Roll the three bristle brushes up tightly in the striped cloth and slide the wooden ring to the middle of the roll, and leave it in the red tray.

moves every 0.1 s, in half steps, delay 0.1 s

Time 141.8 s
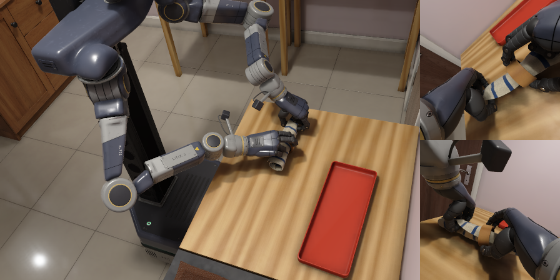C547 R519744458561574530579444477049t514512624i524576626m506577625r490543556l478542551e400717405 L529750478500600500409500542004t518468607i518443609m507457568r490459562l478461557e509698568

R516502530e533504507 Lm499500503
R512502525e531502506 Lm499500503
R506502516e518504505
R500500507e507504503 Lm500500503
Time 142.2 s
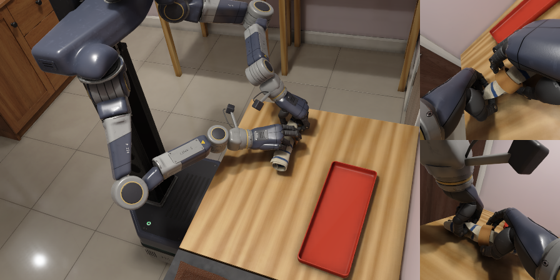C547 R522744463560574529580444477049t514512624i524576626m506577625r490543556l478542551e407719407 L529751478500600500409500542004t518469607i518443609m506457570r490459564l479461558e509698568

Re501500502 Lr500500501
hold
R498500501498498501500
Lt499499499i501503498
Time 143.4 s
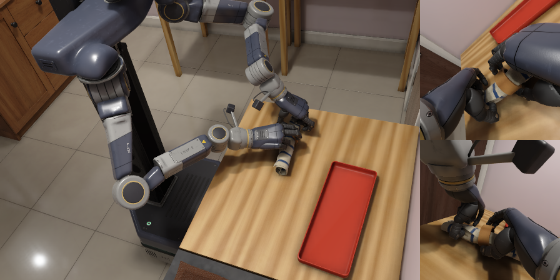C547 R522745464560575529580444478049t514512624i524576626m506577625r490543556l478542551e408718407 L529750477500600500409500542030t516484608i516421608m506457574r490460566l479461559e509698568

L498480501
L498460501
L498448504500502500500e511472502
L496444512500504500500e511468512
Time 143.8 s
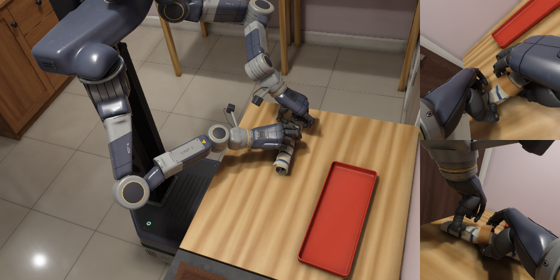C547 R522745464560574529580444478049t514512624i524576626m506577625r490543556l478542551e408718407 L529745478500600500409500542030t516484607i516421608m506457574r490460566l479461559e509697568

L491444537500512500500e503472544
R498494501 L489448563500522500500
R498476501 L485450582500530500500
R500458500 L482452592500536500500
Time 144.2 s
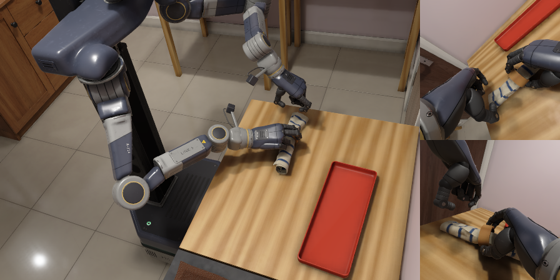C547 R522744464560574529580444478049t514512624i524576626m506577625r490543556l478542551e408718406 L528733487500600500415500552030t516484607i516421608m506457574r490460566l479461559e510690577

R504452488501502497500 L482452592500536500500e455474612
R509456470 L483456586501532502500e450474598
R519474442502500496500 L487466567501526502500e455482573
R529490418503500493500 L491476544500518500500e466490549
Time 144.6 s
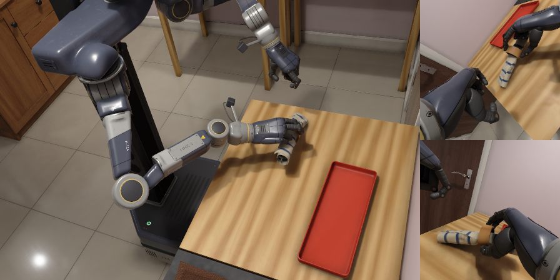C547 R524734459561573529579443477049t514512624i524576626m506577625r490543556l478542551e410712402 L524723506500600500430500572030t516484607i516421608m506457574r490460566l479461559e500686601

R532500404504500492500 L496488522500510500500
R532500404504500492500 L497496507
R533500406503502491500
R531500407503502491500
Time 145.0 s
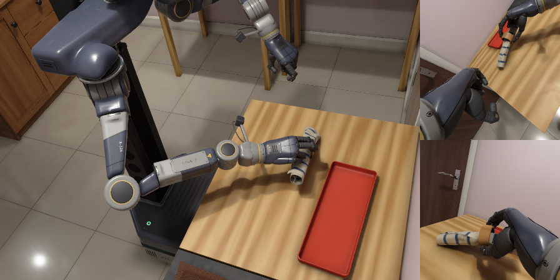C547 R532734439565569531576440475049t514512624i524576626m506577625r490543556l478542551e406709400 L523721510500600500435501576030t516484607i516421608m506457574r490460566l479461559e495684608

R531502407504502492500
R531500407504500492500 L498498501
R533500408503500491500
R533500408503502491500
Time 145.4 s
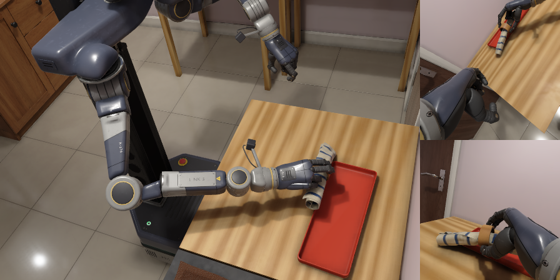C547 R539734418569564533572436473049t514512624i524576626m506577625r490543556l478542551e408712401 L523721510500600500435500576030t516484607i516421608m506457574r490460566l479461559e495684608

R532500411504502492500
R530500415503502493500
R524500431503502493500
R515498451
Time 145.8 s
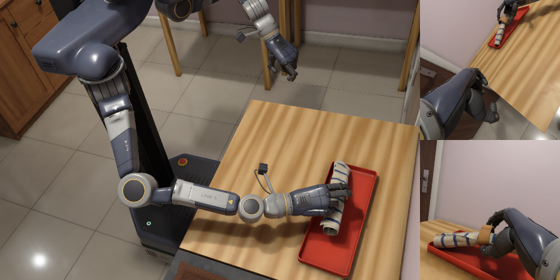C547 R547735399573559534568433471049t514512624i524576626m506577625r490543556l478542551e416712403 L523721510500600500435500576030t516484607i516421608m506457574r490460566l479461559e495684608

R508498476501500497500
hold
hold
R497498502500502500500
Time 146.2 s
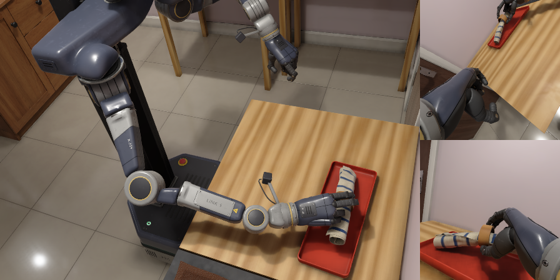C547 R549735395574558535567432471049t514512624i524576626m506577625r490543556l478542551e421711404 L523721510500600500435500576030t516484607i516421608m506457574r490460566l479461559e495684608

hold
hold
hold
hold
R498512501
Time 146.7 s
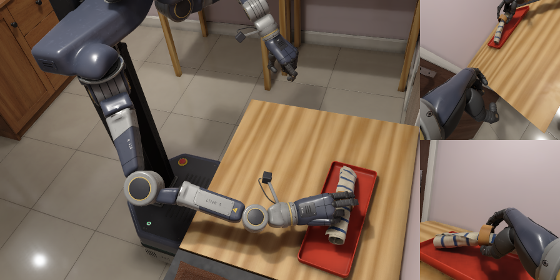C547 R548735395574558534567432470049t514512624i524576626m506577625r490543556l478542551e420712404 L523721510500600500435500576030t516484607i516421608m506457574r490460566l479461559e495684608

R498528501
R498532501
R498526501
R498526501
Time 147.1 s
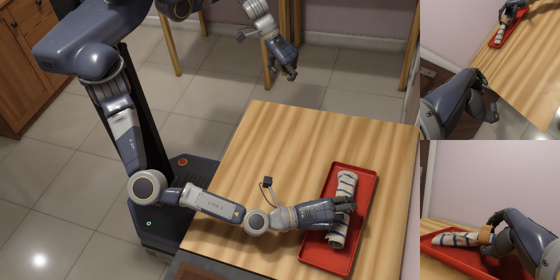C547 R548741395574558534567432470049t514512624i524576626m506577625r490543556l478542551e422714406 L523721510500600500435500576030t516484607i516421608m506457574r490460566l479461559e495684608

R498522501
R497512499
hold
hold
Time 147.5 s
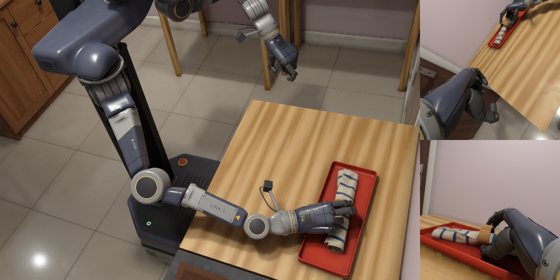C547 R548744395574558534567432470049t514513624i524576626m506577625r490543556l478542551e423715408 L523721510500600500435500576030t516484607i516421608m506457574r490460566l479461559e495684608

R498500501
hold
R499500503
R500500507
R503500512
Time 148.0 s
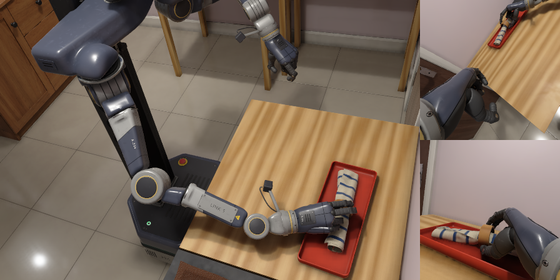C547 R548744395574558534567432470049t515513624i524576626m506577625r490543556l478542551e423715408 L523721510500600500435500576030t516484607i516421608m506457574r490460566l479461559e495684608

R506500516
R506500516
R502500511
hold
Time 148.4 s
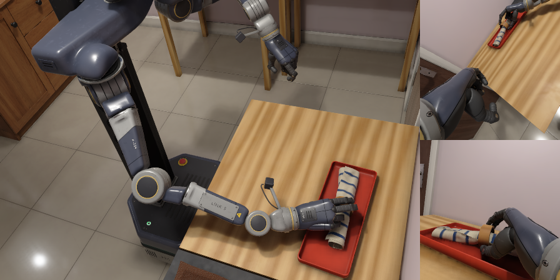C547 R550744397574558534567432470049t515513624i524576626m506577625r490543556l478542551e424716409 L523721510500600500435500576030t516484607i516421608m506457574r490460566l479461559e496684608

hold
hold
hold
R500500507
R503500512
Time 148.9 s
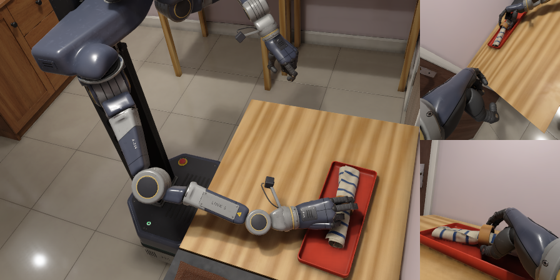C547 R550745398574558534567432470049t515513624i524576626m506577625r490543556l478542551e424716409 L523721510500600500435500576030t516484607i516421608m506457574r490460566l479461559e495684608

R504500517
R504500517
R504500514
R504500514
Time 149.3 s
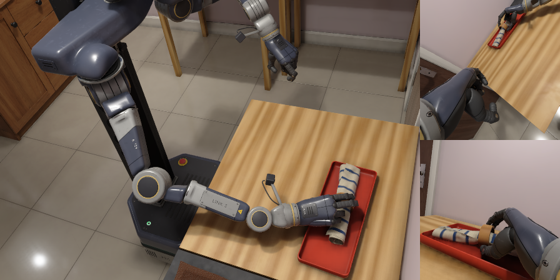C547 R551745400574558534567432470049t515513624i524576626m506577625r490543556l478542551e424717410 L523721510500600500435500576030t516484607i516421608m506457574r490460566l479461559e496684608

hold
hold
hold
hold
R503500508
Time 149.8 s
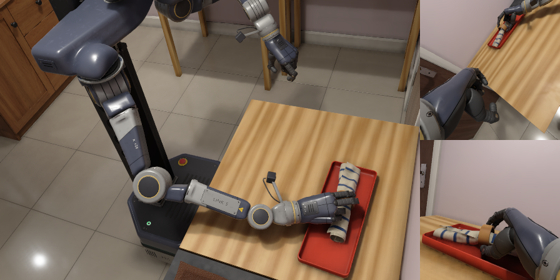C547 R551745402574558534567432470049t515513624i524576626m506577625r490543556l478542551e424717410 L523721510500600500435500576030t516484607i516421608m506457574r490460566l479461559e496684608

R504500514
R504500517
R503500512
R501500509
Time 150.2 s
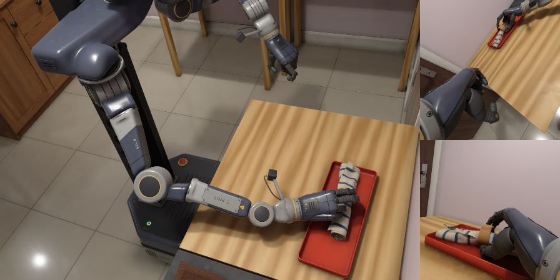C547 R552745404574558534567432470049t515513624i524576626m506577625r490543556l478542551e424717411 L523721510500600500435500576030t516484607i516421608m506457574r490460566l479461559e496684608

R499500503
R494500492
R491500482
R487500477
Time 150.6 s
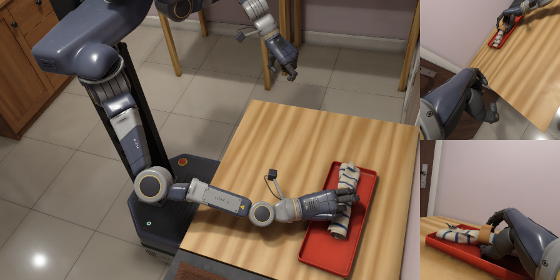C547 R552745403574558534567432470049t515513624i524576626m506577625r490543556l478542551e424717411 L523721511500600500435500576030t516484607i516421608m506457574r490460566l479461559e495684608

R486500476
R489500476
R490500478
hold
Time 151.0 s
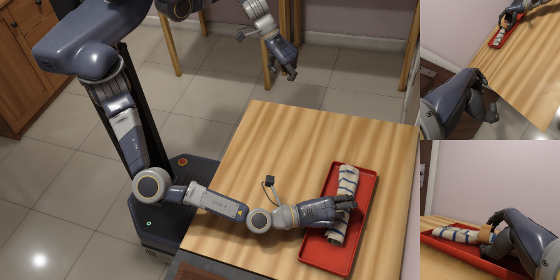C547 R550745398574558535567432470049t516513624i524577626m506577625r490543556l478542551e424716410 L523721511500600500435500576030t516484607i516421608m506457574r490460566l479461559e495684608

R497498495t498519497i499489498m500490497
hold
hold
hold
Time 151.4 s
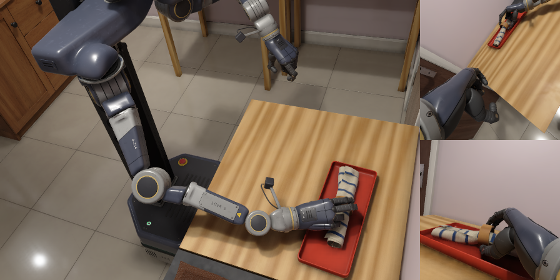C547 R549745397574558534567432470049t516513624i524576626m506577625r490543556l478542551e424716409 L523721511500600500435500576030t516484607i516421608m506457574r490460566l479461559e495684608

hold
Rt499512499i500494499m500494499
Rt500502500i500499500m500499500
Rt500499500i500501500m500501500
R498500501t500497500i500502500m500502500
Rt500496500i500503500m500503500
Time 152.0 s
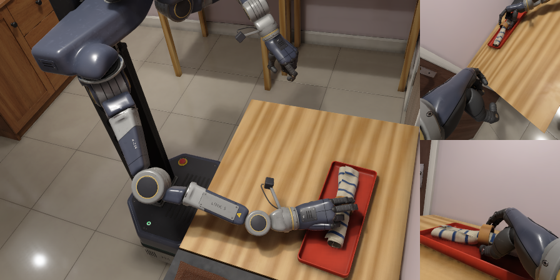C547 R549745397574558534567432470051t516512624i524578626m506579626r490543556l478542551e424716409 L523721510500600500435500576030t516484607i516421608m506457574r490460566l479461559e496684608

Rt499493500i500507500m500506500r500499501l500499501
Rt499488500i499510500m500509500r500500503
Rt498487500i500507500r500499504l501498505
Rt498487499m500503499l501499504
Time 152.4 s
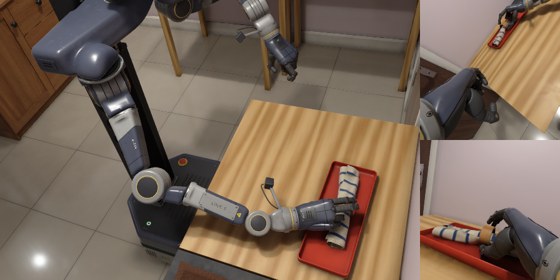C547 R549744397574558534567432470059t517511624i524586626m506585626r490542557l478541551e424716409 L523721510500600500435500576030t516484607i516421608m506457574r490460566l479461559e496684608

Rt497487499r500497504
R495498503t497486499r500498504l500500502
R491480504t496485498i500500499
R489462505r500500502l500500502
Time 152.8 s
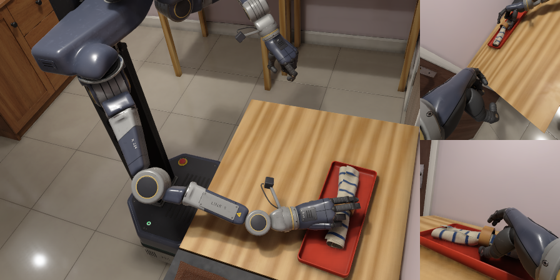C547 R549744397574557534567432470066t516507625i524589626m506588625r490540563l478540556e423716409 L523721511500600500435500576030t516484607i516421608m506457574r490460566l479461559e496684608

R487450506t497492499r500500502
R481444508t501506501l501500502
R471444507t502510501
R458444509
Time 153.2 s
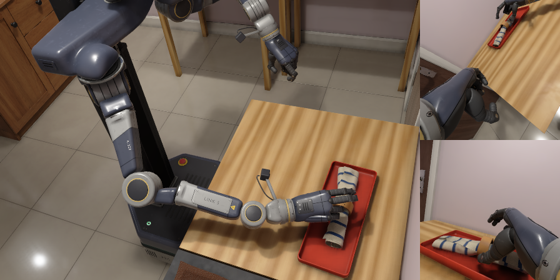C547 R547734398574558534567432470078t513496624i524589625m506588625r490540565l478539558e417713404 L523721510500600500435500576030t516484607i516421608m506457574r490460566l479461559e495684608

R438440508t501505500l500500501
R423438511
R417438512
R424444512
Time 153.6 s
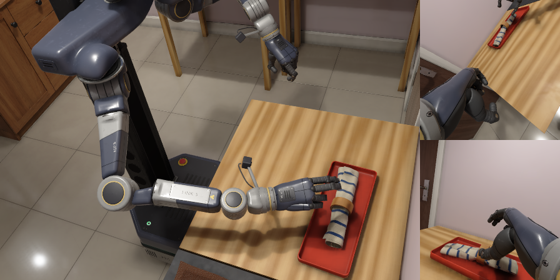C547 R534722400574558534567432470069t515505624i524589625m506588625r490540566l479539559e402707398 L523721510500600500435500576030t516484607i516421608m506457574r490460566l479461559e495684608

R443458509
R466474506
R483488504
hold
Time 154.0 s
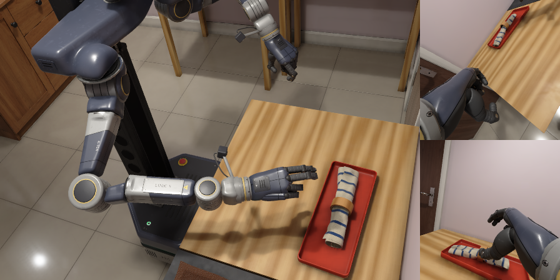C547 R522713402574558534567432470068t515505624i524589625m506588625r490540566l479539559e389700395 L523721510500600500435500576030t516484607i516421608m506457574r490460566l479461559e496684608

hold
hold
hold
hold
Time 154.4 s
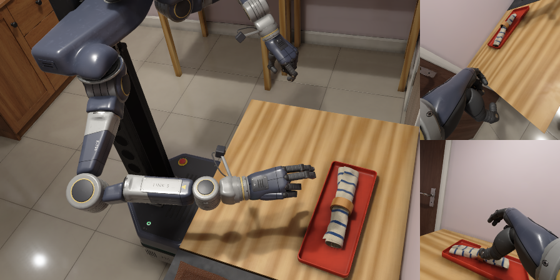C547 R521712402574558534567432470068t515505624i524589625m506588625r490540566l479539559e389699395 L523721510500600500435500576030t516484607i516421608m506457574r490460566l479461559e496684608

hold
hold
hold
hold
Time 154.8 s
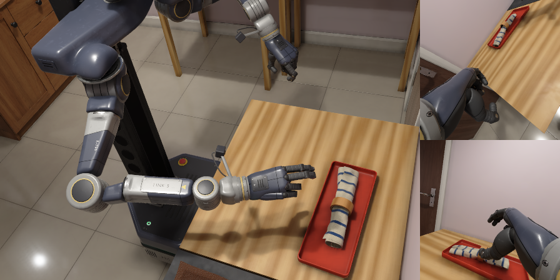C547 R521712402574558534567432470068t515505624i524589625m506588625r490540566l479539559e389699395 L523721510500600500435500576030t516484607i516421608m506457574r490460566l479461559e496684608

done
